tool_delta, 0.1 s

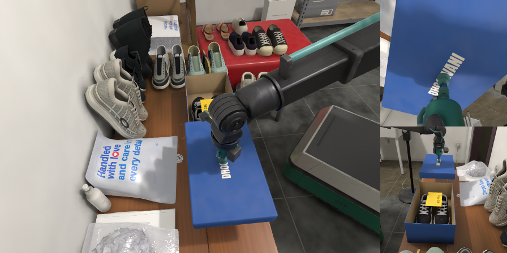R 60 515 307, 0 100 0, 70 0 72, 0. Camera 1101, -5 76 65, 100 6 0

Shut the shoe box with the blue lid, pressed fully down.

R537535496500500500500
